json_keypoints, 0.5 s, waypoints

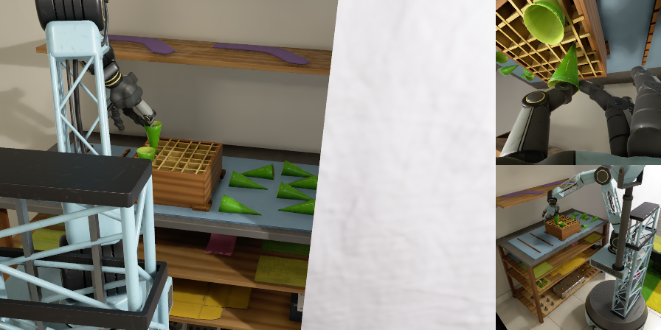R 710 86 219, 42 -36 -83, 50 86 -12, 0, tips 0 -10 175, 30 95 177, 0 9 177, -30 94 176. Base. Camera -720 -345 781, 90 7 -43, 9 -99 4
{"arm": {"points": [659.5, 129.1, 318.7, 705.1, 77.3, 220.0, 715.1, 94.4, 217.6], "thumb": [0.0, -9.9, 175.1], "index": [30.3, 94.9, 176.5], "middle": [0.0, 8.7, 177.2], "ring": [-30.3, 94.4, 175.8]}, "base": [0.0, 0.0, 0.000]}

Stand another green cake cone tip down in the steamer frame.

{"arm": {"points": [659.3, 129.5, 261.2, 704.4, 78.1, 162.1, 714.6, 95.2, 159.9], "thumb": [0.0, 1.7, 169.6], "index": [30.3, 95.7, 175.9], "middle": [0.0, -9.2, 168.7]}, "base": [0.1, 0.0, 0.000]}
